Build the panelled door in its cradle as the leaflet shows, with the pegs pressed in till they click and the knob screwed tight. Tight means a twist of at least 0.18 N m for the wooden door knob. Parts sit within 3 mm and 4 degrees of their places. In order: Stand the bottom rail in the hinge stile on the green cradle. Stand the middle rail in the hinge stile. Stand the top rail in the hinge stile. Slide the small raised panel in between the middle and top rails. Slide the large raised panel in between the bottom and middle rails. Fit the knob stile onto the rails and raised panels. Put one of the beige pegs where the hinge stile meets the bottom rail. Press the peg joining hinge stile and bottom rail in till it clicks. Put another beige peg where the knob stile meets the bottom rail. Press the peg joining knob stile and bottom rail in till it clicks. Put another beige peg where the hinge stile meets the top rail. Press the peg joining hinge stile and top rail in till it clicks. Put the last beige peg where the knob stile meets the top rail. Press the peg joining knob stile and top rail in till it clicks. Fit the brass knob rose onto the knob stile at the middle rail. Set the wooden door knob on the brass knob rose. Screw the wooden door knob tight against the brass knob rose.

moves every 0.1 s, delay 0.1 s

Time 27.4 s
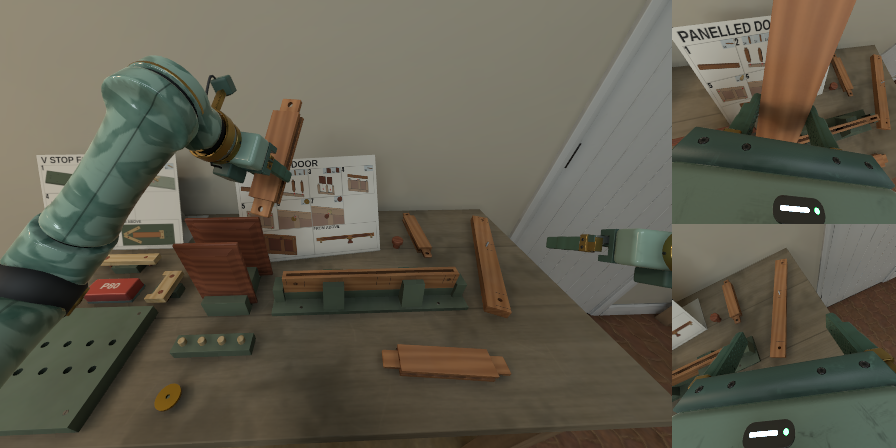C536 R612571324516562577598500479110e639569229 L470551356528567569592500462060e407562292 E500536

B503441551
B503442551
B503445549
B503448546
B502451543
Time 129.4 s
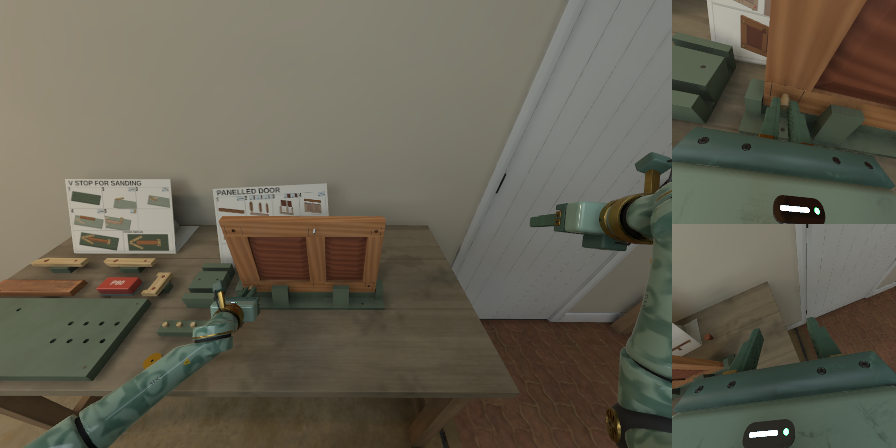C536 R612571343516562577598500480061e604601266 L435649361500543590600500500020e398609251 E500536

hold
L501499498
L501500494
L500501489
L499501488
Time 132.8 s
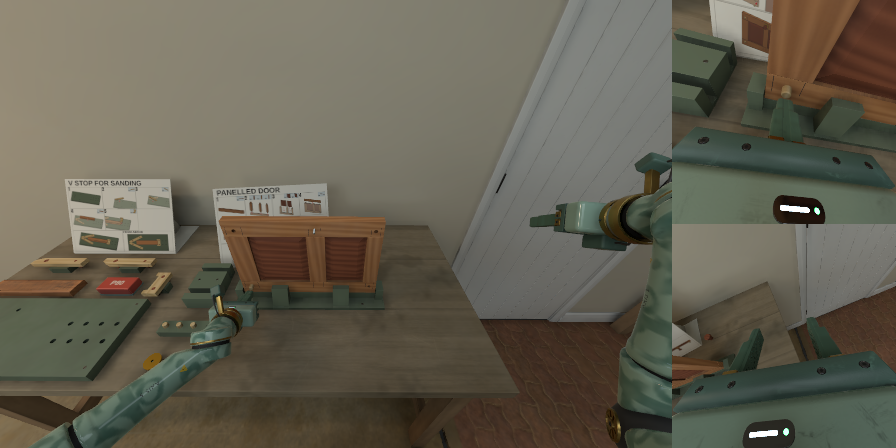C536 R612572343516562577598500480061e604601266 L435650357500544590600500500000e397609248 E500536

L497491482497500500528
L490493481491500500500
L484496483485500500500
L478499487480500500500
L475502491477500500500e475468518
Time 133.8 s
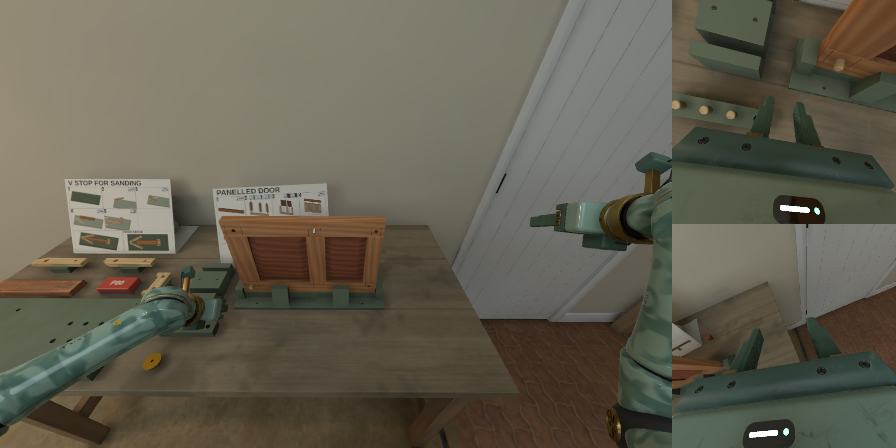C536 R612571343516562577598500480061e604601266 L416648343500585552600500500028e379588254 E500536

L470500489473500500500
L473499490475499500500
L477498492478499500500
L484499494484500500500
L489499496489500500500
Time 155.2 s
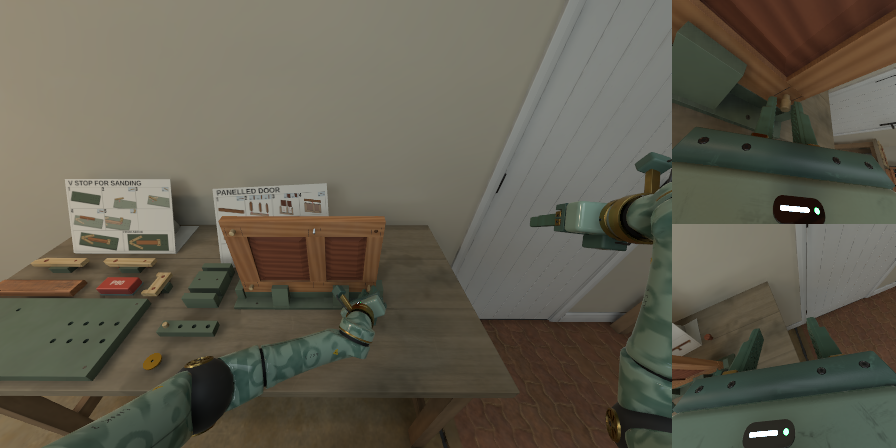C536 R612571343516562577598500480061e604601266 L528649360529540587582443498021e450605280 E500536

L500500494
L501501489e497502497
L501502488
L501502489500500500479
hold
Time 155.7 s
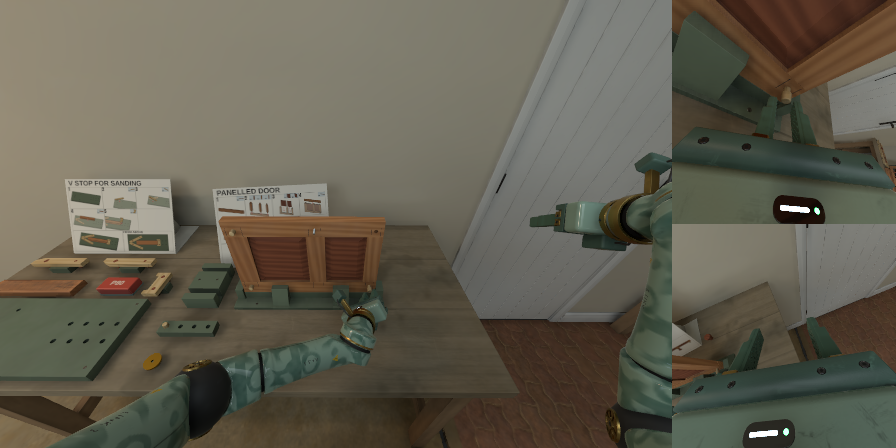C536 R612572343516562577598500480061e604601266 L528649357529540587582442499021e449606279 E500536

hold
L500499501
L500499502
L500499503
L500500505
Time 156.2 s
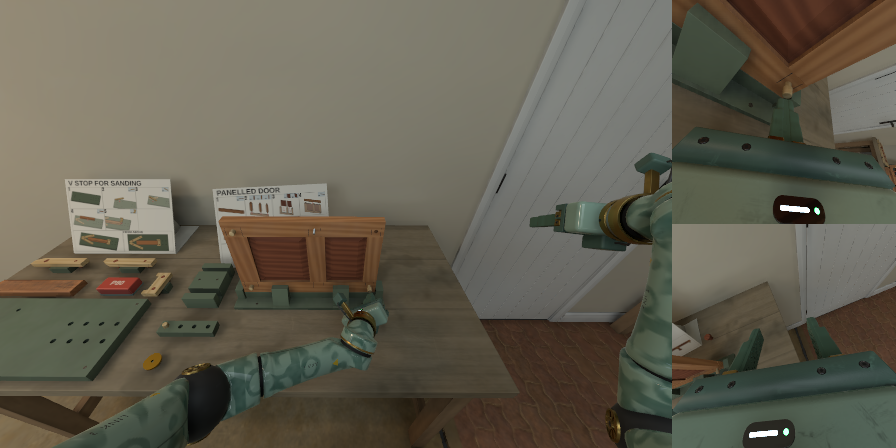C536 R612572343516562577598500480061e604601266 L528650356530540587582442499000e449607279 E500536

L500500508
L500499510
L499499512
L499499514
L498499514500499500500
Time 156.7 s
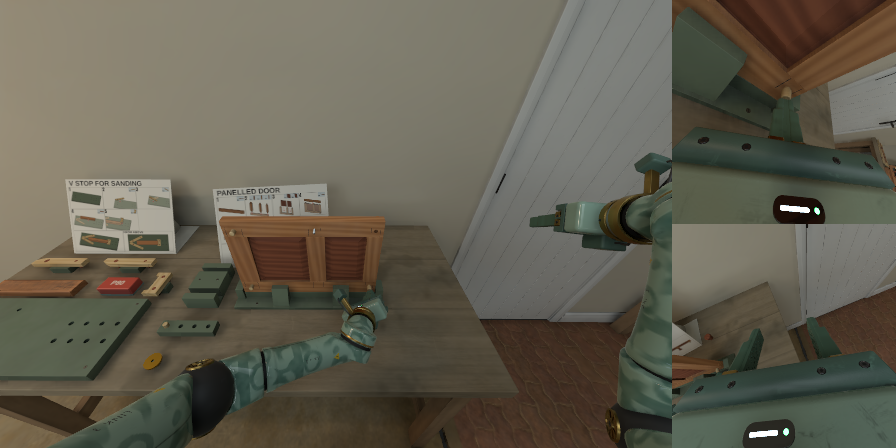C536 R612571343516562577598500480061e604601267 L529650359530540587582442498000e450606280 E500536

hold
L497500506
L497500502
L498500497
L499500494e496502499
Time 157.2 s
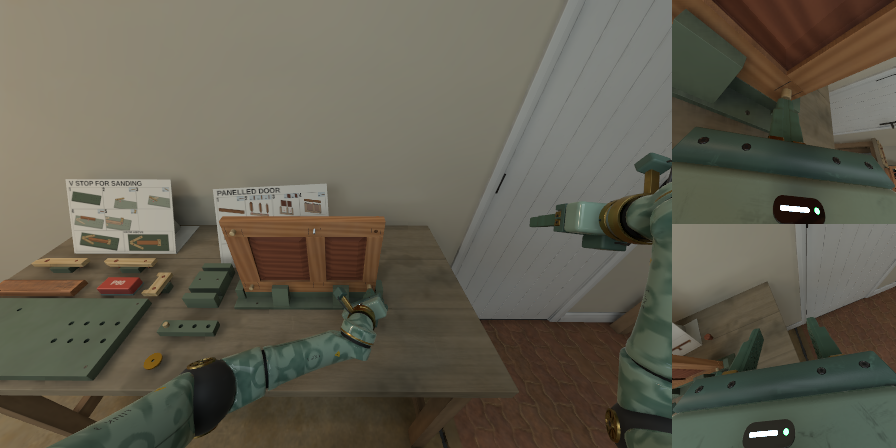C536 R612572343516562577598500480061e604601266 L528650359530540587582442499000e451605280 E500536

L500500494
L500499497
hold
hold
hold
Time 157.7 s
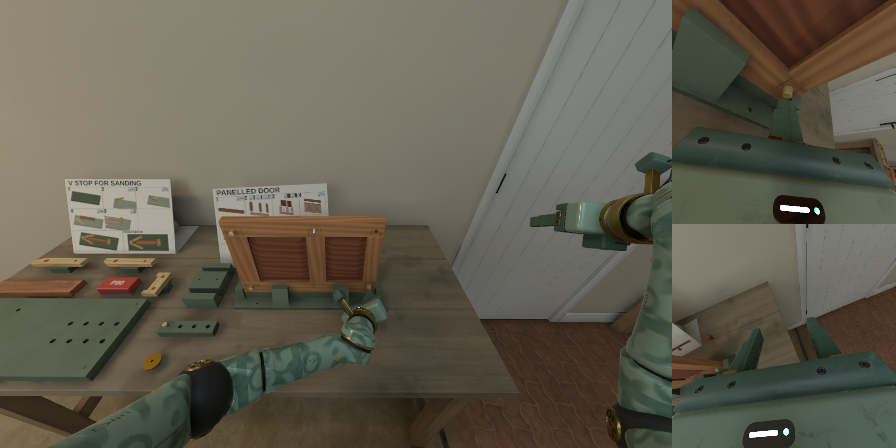C536 R612571343516562577598500480061e604601266 L528649357529540587582442499000e449606280 E500536

hold
hold
L500500499
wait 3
L498498495
L496495491
L491493485499500500500
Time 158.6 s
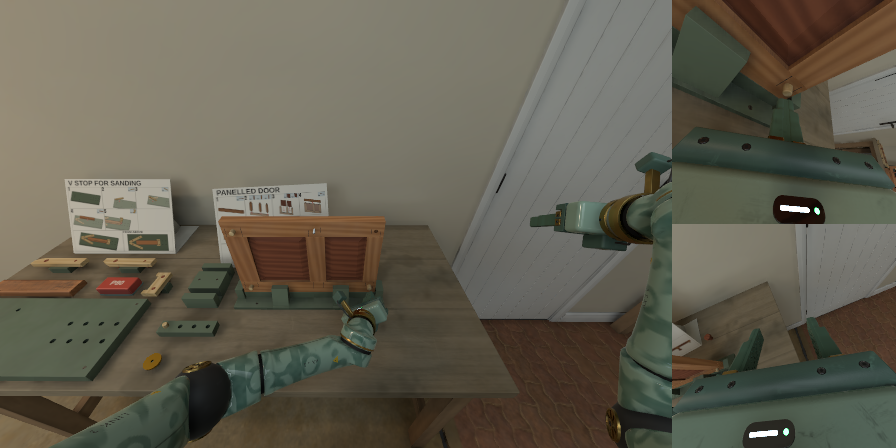C536 R612572343516562577598500480061e604601266 L528649356529540587582442499000e449606279 E500536

L484491481498500500528
L473493482495499500500e467504495
L461496487492498500500e460500497
L448499492488498500500e452496497
L439501495485497500500e447491497
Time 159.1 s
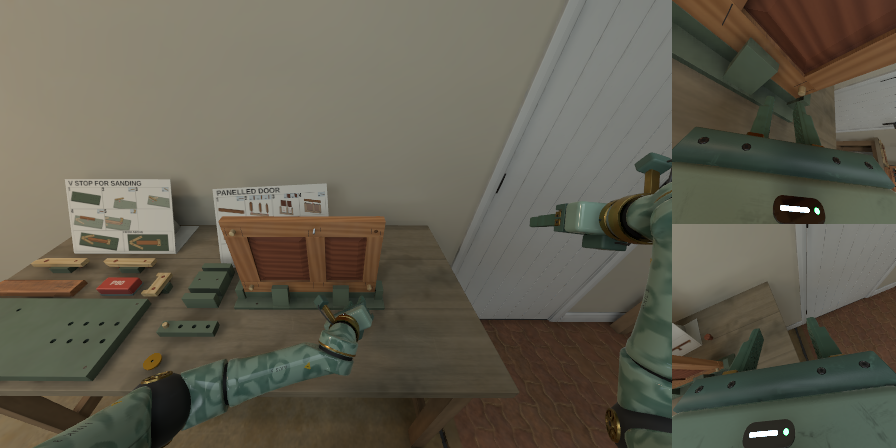C536 R612572343516562577598500480061e604601266 L511646348528550582582443508028e429608276 E500536

L436501496484497500500e447485498
L438502496485497501500e450482498
L437502496485496501500e452478496
L436501496485496501500e454475495
L436501496485496501500e457472494
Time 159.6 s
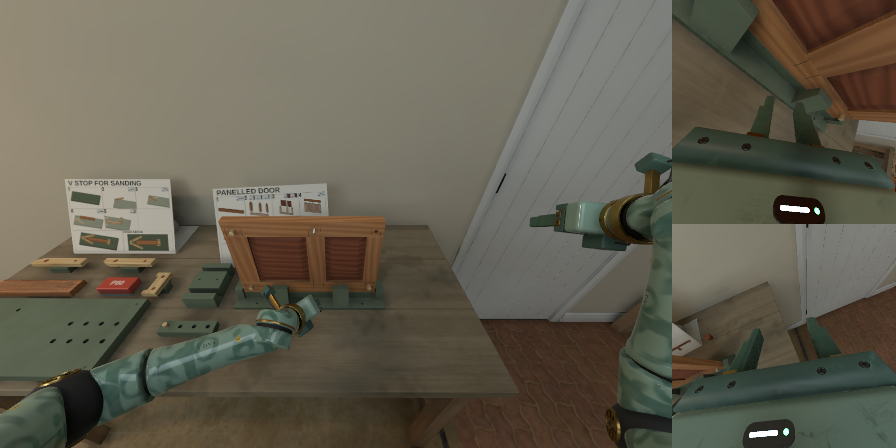C536 R612572343516562577598500480061e604601266 L481647345523570568581448526028e407601274 E500536

L435501496485496501500e459471492
L434501496485495502500e462469491
L434500495486495502500
L435500495486495502500
L434500495485495502500
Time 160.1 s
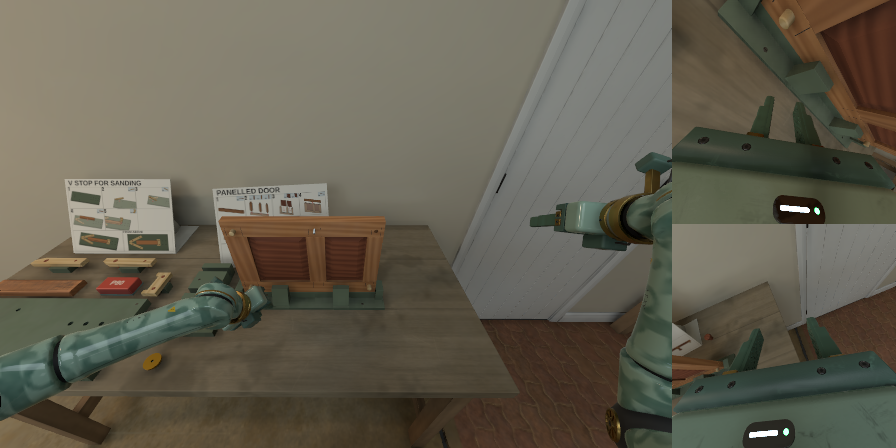C536 R612571343516562577598500480061e604601266 L447648342517585549580459544028e386586269 E500536

L434500496485495502500
L435500495486495503500
L434500494485495503500
L433499494485495503500
L436499494486494503500
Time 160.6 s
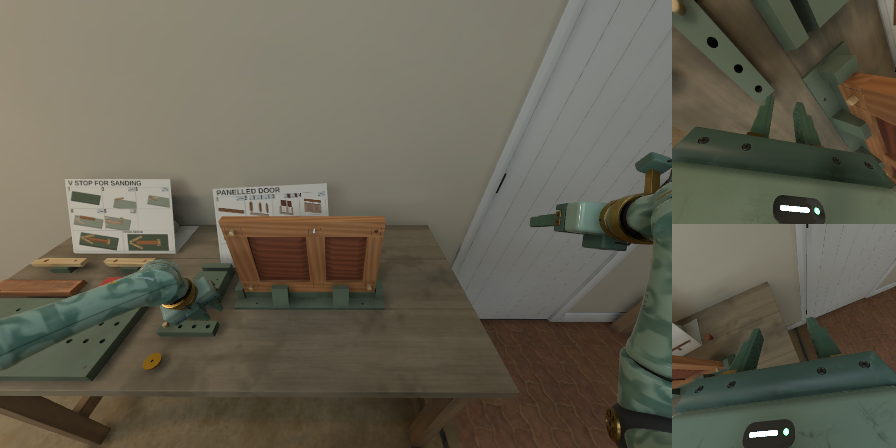C536 R612571343516562577598500480061e604601266 L409648340508597523576479561028e375573264 E500536

L439499494486494504500
L446500494487495504500
L451499495488496504500
L465500496491497503500
L478499498495498502500
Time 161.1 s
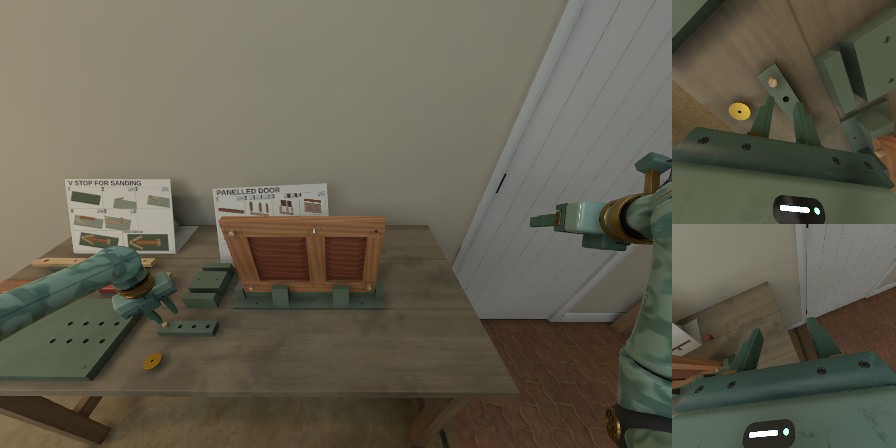C536 R612571343516562577598500480061e604601266 L383648337502600503571496570028e376571266 E500536

L489500499498499502500
hold
hold
hold
hold
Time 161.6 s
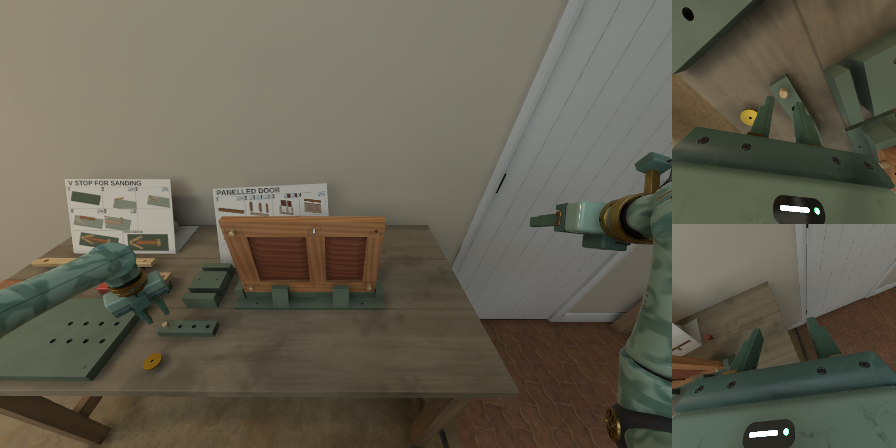C536 R612571343516562577598500480061e604601266 L379648337500600500571500571028e377571267 E500536

hold
L500507500
L500515500499500500500
L500520500
L500522500
L500518499
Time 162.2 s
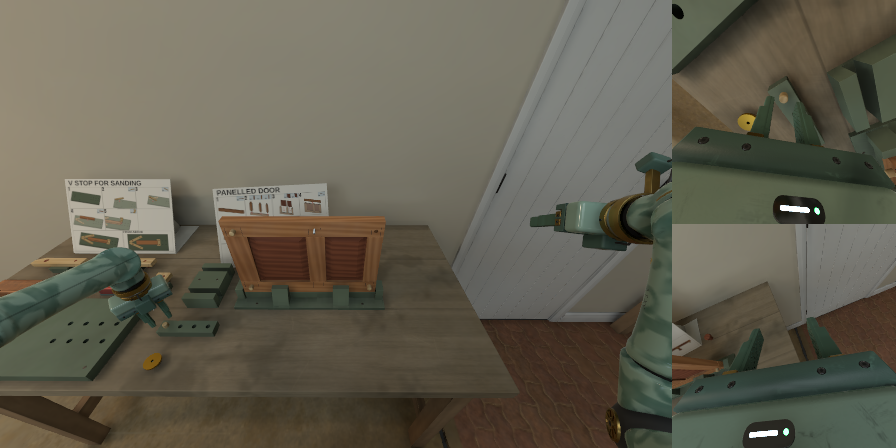C536 R612571343516562577598500480061e604601266 L379655337501600499571500571028e380575269 E500536

L500512499
L499507499
L500503500500499500472
hold
L500500500
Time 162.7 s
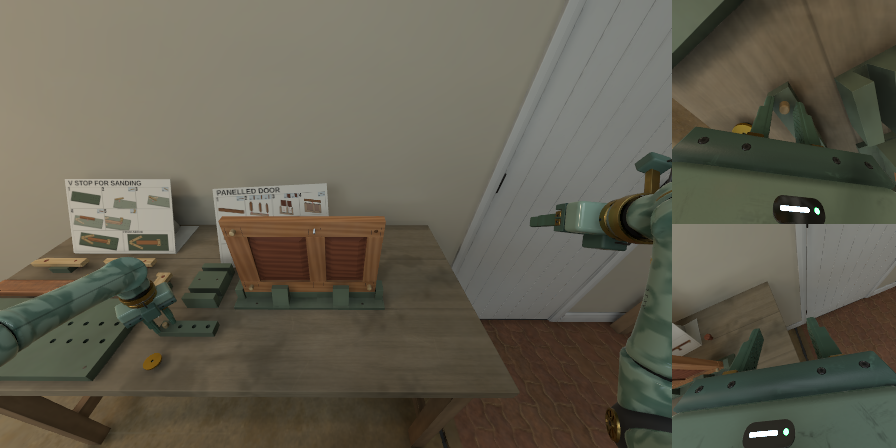C536 R612571343516562577598500480061e604601266 L379660337500600499570500571013e381577270 E500536

hold
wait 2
L500496500
L501492500e496492499
L503484500501501500500
L507479500503502500500
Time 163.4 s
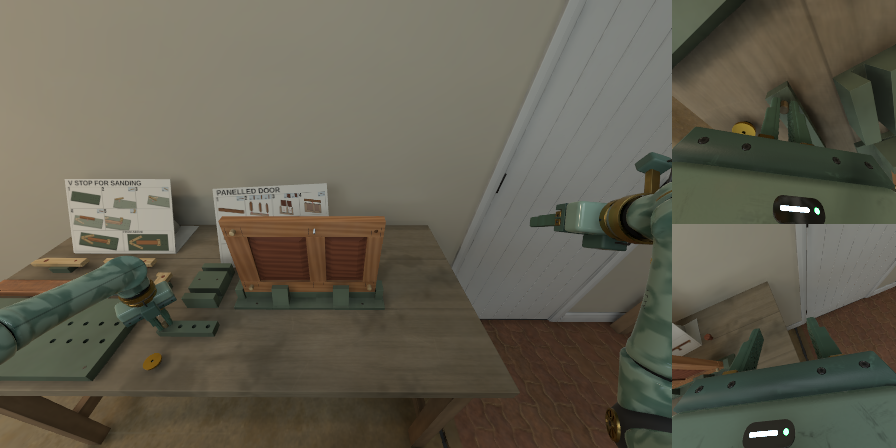C536 R612571343516562577598500480061e604601266 L379658337500600499570500571013e381575270 E500536

L519476503506503500500
L532476505510505500500
L545477506514507501500
L554478507517508501500
L556479507517509501500
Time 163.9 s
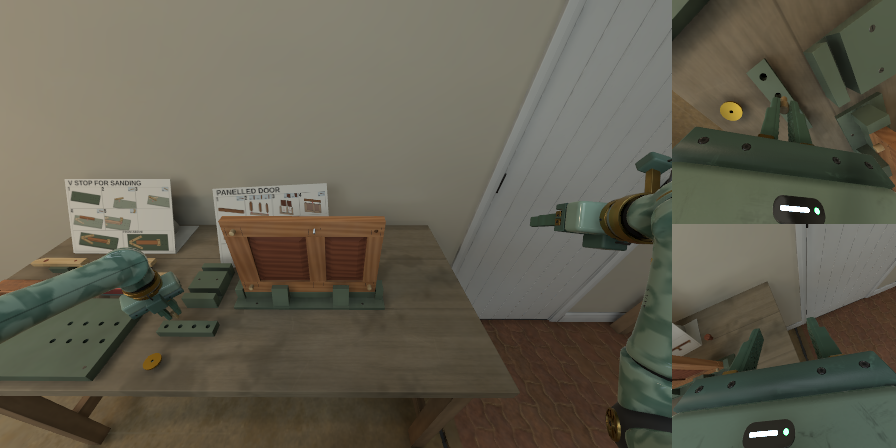C536 R612571343516562577598500480061e604601266 L392646339499599514575491565013e375570264 E500536

L556479507517509501500
L554480507516508502500
L552480507516507503500
L551481507515507503500
L552480507515507503500
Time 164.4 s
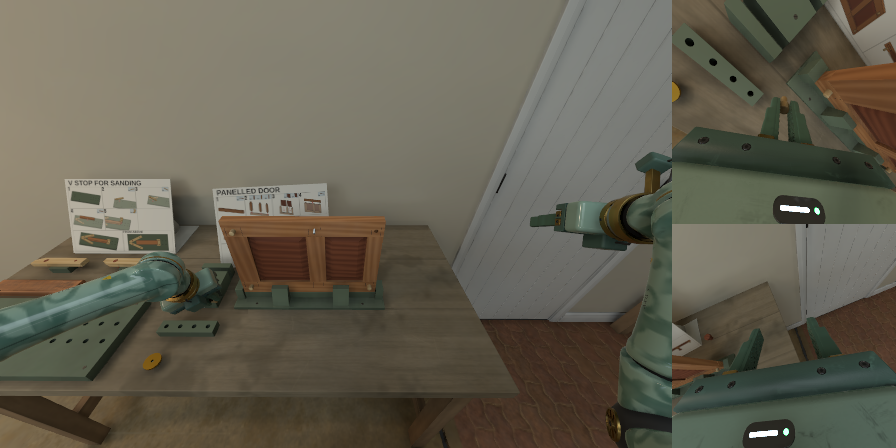C536 R612571343516562577598500479061e604601266 L420636343500590543584477548013e375571264 E500536

L552480506515507504500
L552480506516506505500e521515520
L553479506516506505500e526516522
L555477507516506505500e532518524
L555478506516505506500e536519524
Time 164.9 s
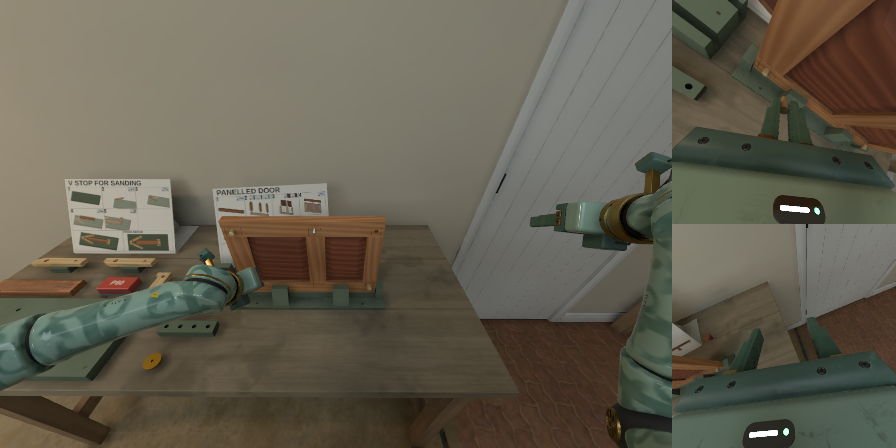C536 R612572343516562577598500480061e604601266 L451624347500573569592473528013e389581277 E500536

L553478506516505506500e539518523
L553478506516505506500e541516521
L552479505515505506500e543514520
L551479505515504506500e545511518
L550479505516503507500e546508516
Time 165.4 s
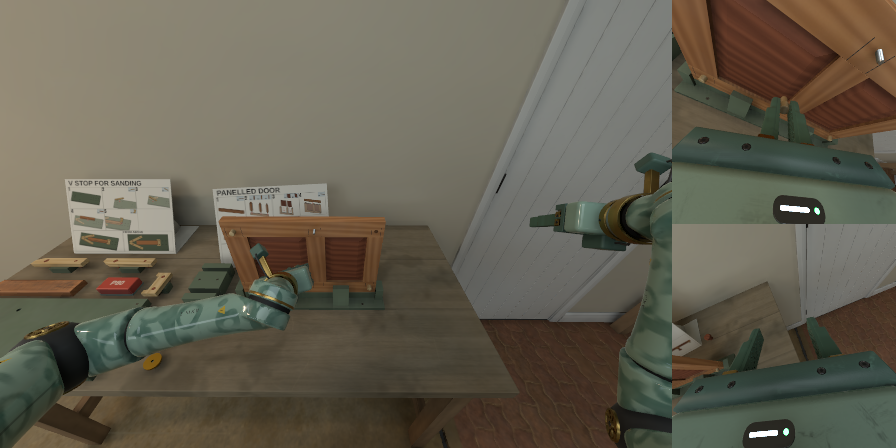C536 R612572343516562577598500479061e604601266 L477613350500553585596477514013e406588286 E500536

L551478504516503507500e548504515
L552477504516503507500e548501513
L554477504517503508500e551497512
L555476504517503509500e553493510
L554477504517502508500e552490508
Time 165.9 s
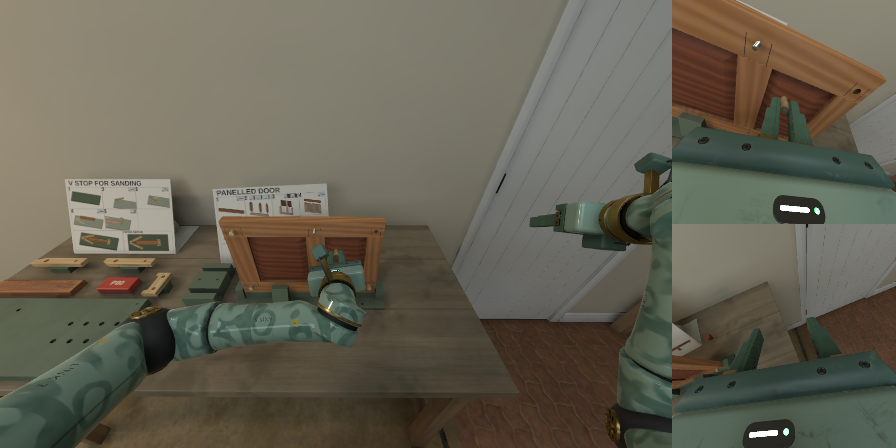C536 R612572343516562577598500479061e604601266 L504602353499525597599488504013e432590294 E500536

L549479503516501507500e548488505
L536484502512501506500
L523489501507501504500
L510496501503501502500
hold
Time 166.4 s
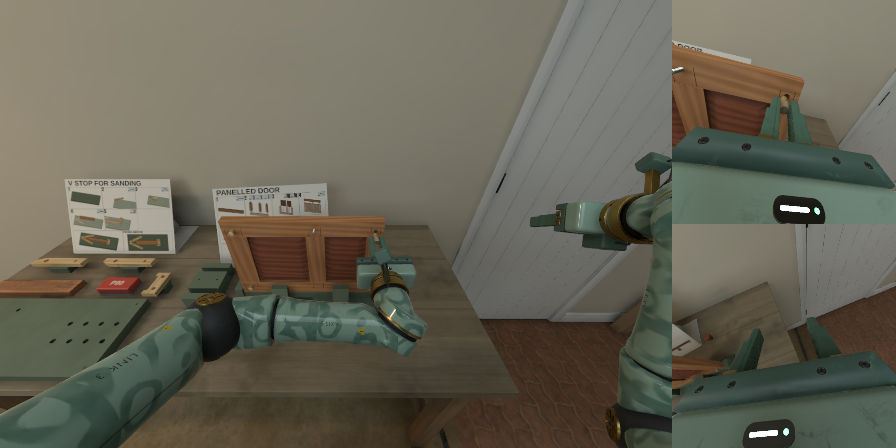C536 R612572343516562577598500479061e604601266 L527592354499501600600499501013e454585296 E500536

hold
hold
hold
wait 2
L499501502498500500500
L499503504496501500500
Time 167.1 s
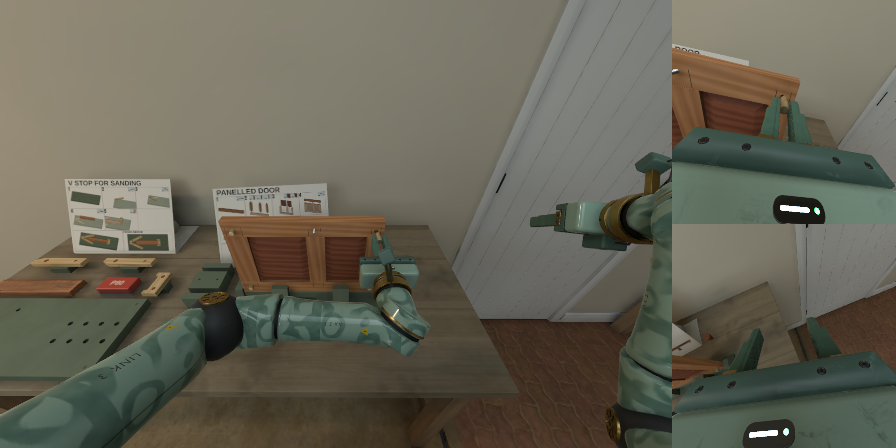C536 R612571343516562577598500480061e604601266 L527592355500501600600500500013e455585296 E500536

L499503507495501500500
L499503508496501500500
L500501509497501500500
L500500509497500500500
L500499510497500500500
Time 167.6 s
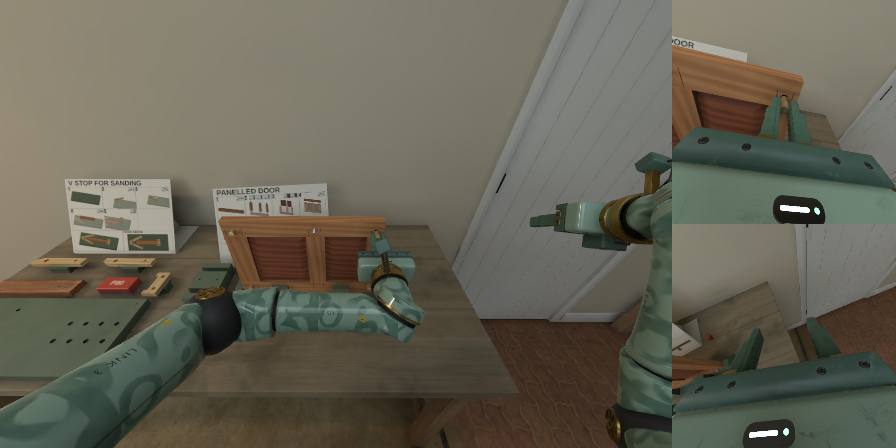C536 R612571343516562577598500480061e604601266 L527593359501508600600500499013e454583297 E500536

L500499509497500500500
L500499509497500500500
L499499509e501492503
L499500507
L499500505
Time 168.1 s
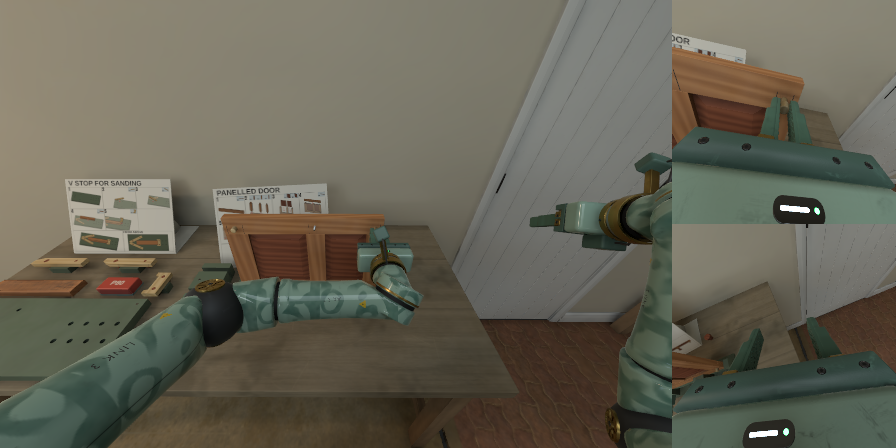C536 R612572343516562577598500480061e604601266 L527593364501512599600500499012e455580298 E500536

L500500504
hold
hold
L499500502500500500510
L499500502500500500509
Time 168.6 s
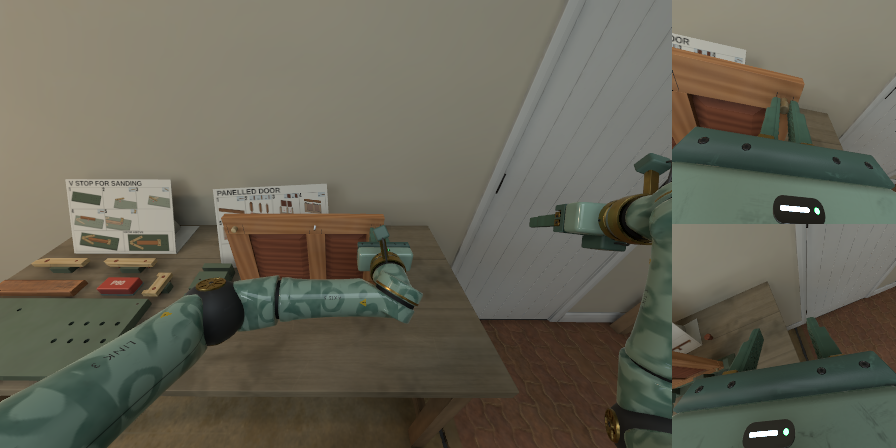C536 R612572343516562577598500480061e604601266 L527593364501512599600500499012e455580299 E500536

hold
L500500498
L500500495501500500500
L500500491
L500500487503500500500
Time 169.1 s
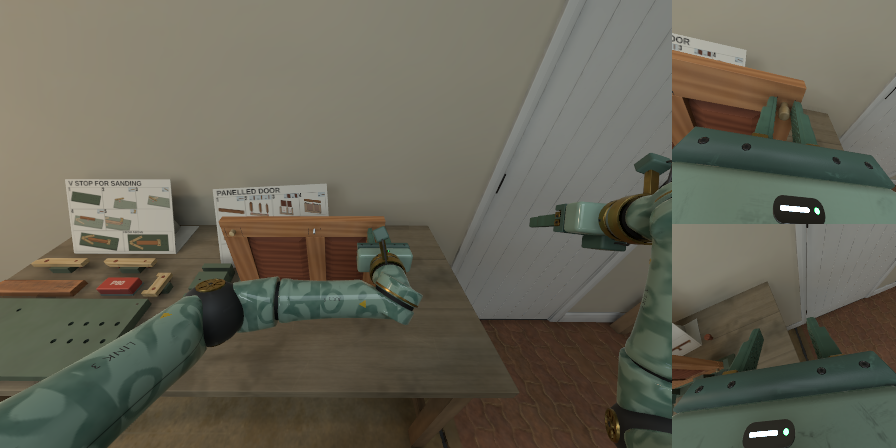C536 R612572343516562577598500480061e604601266 L527594363501511599600500499022e455580298 E500536

L500500484504500500500
L500500485503500500500
L500499488502500500479
hold
L499500499
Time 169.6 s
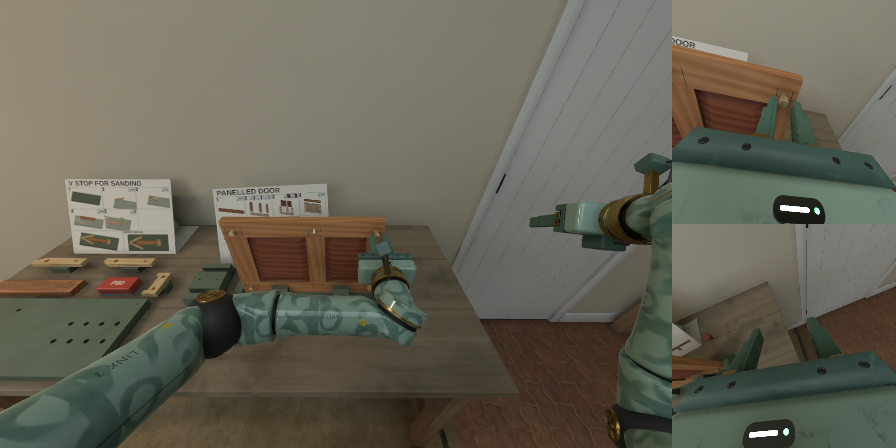C536 R612572343516562577598500480061e604601266 L527594357501507600600500499004e454584296 E500536

hold
L500499502e500496503
L500499504499500500500e501494504
L500499506498500500500
L500499509497500500500
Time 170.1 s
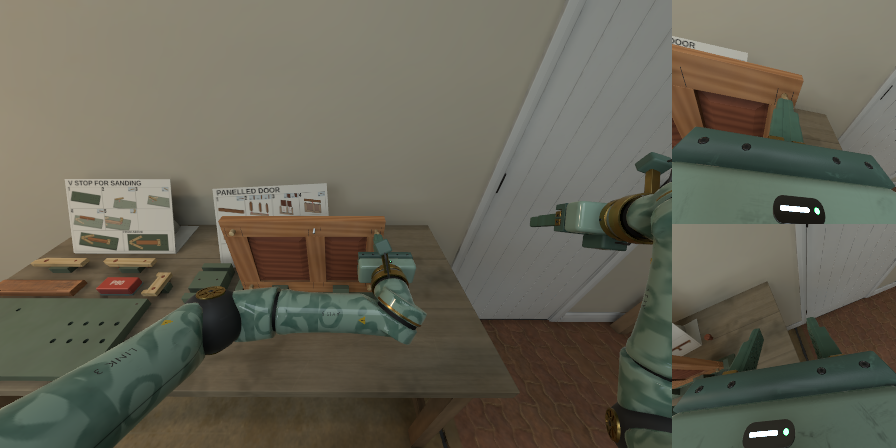C536 R612571343516562577598500479061e604601266 L527593358501508600600500499000e454583297 E500536

L500499512496500500500
L500499513
L499499513498500500500
L499500515498500500500
L499501516498500500500
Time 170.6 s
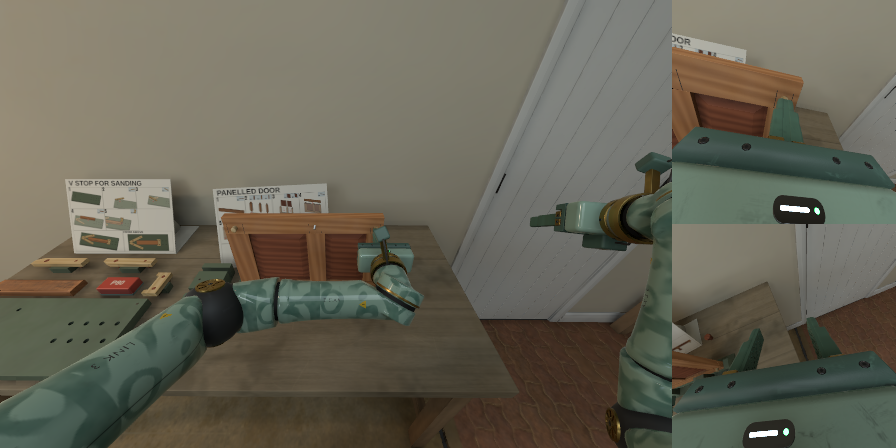C536 R612571343516562577598500480061e604601267 L527593364501513599600500499000e455580299 E500536

L499501516
L499502516499500500500
L499501510500500500500
L499502505501500500500e499497501
L499502497503500500500e498501500
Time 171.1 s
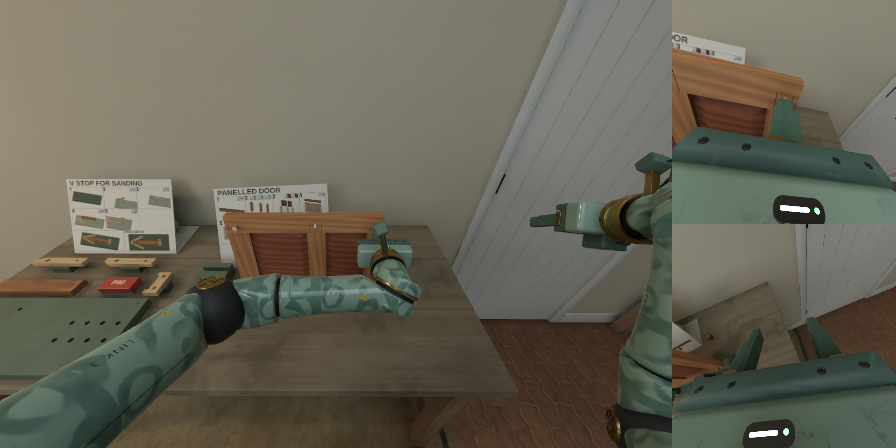C536 R612571343516562577598500480061e604601267 L527593365501513599600500499000e455579299 E500536

L499502489505500500500
L499502487504500500500
L500500486503500500500
L500499491502500500500
hold
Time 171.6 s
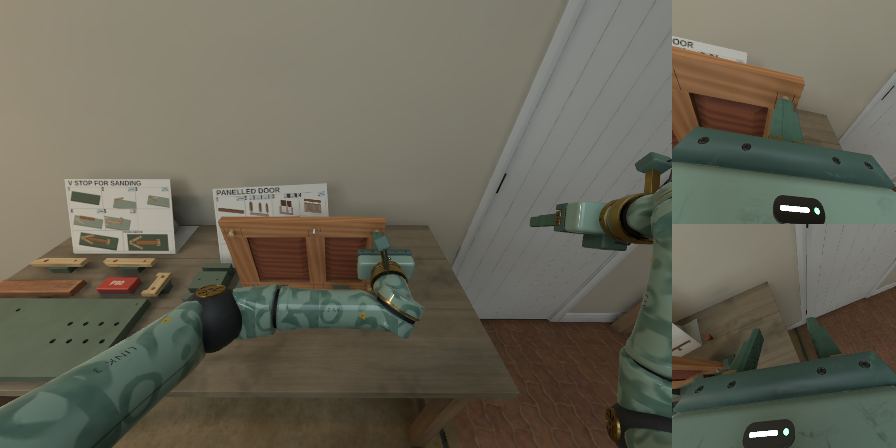C536 R612571343516562577598500480061e604601266 L527593359501507600600500499000e454583297 E500536

hold
hold
hold
L500499494
L499499489
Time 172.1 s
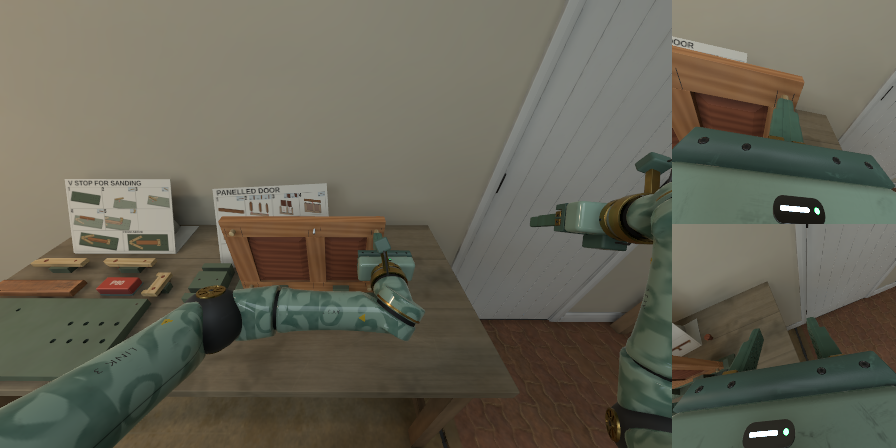C536 R612571343516562577598500480061e604601266 L527593359501507600600500499000e454583297 E500536

L496500482499500500500
L491502477498500500540e490510496
L480507477494500500540
L469512481491500500540
L456518485487499500514e459514493
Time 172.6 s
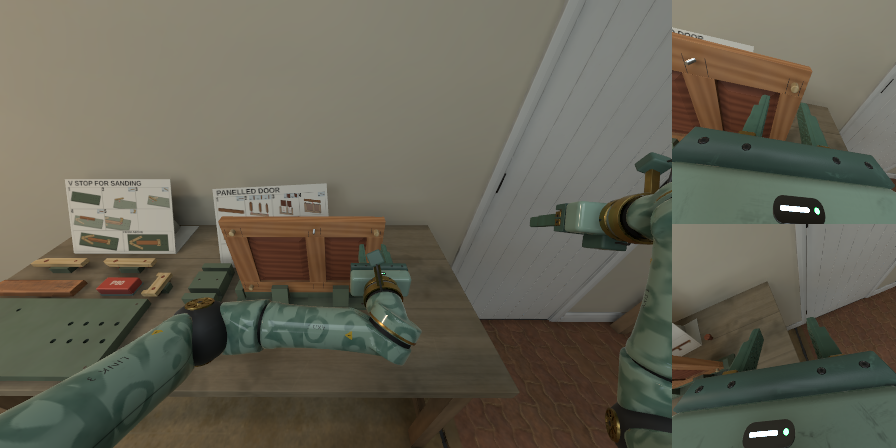C536 R612572343516562577598500480061e604601266 L519596348502515599600500498053e445589294 E500536

L446523487484499500500e450511492
L442524488482500500500e445508489
L442524488482500500500e444504486
L446522489484499501500e449499485
L449522489485499501500e452495485
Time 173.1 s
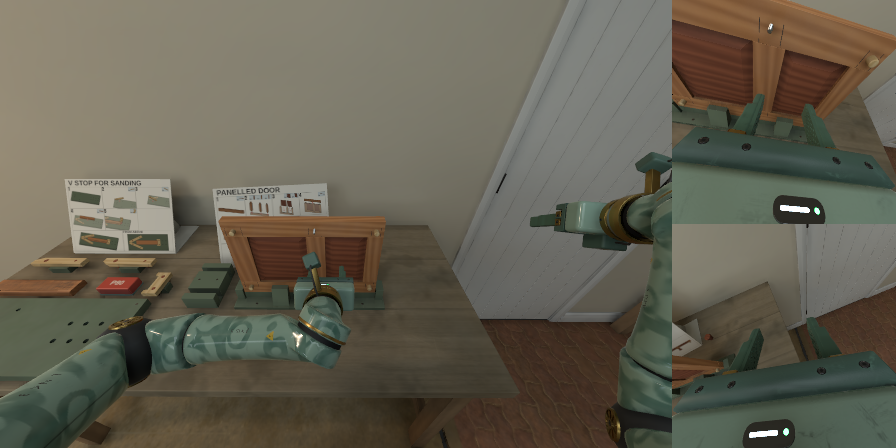C536 R612571343516562577598500480061e604601266 L494607342502542591600499498054e423593290 E500536

L451521489485499500500e453491484
L449521489485499500500e452486482
L449521489485499500500e453482480
L449520488485500500500e455480477
L449520488485500500500e457478474
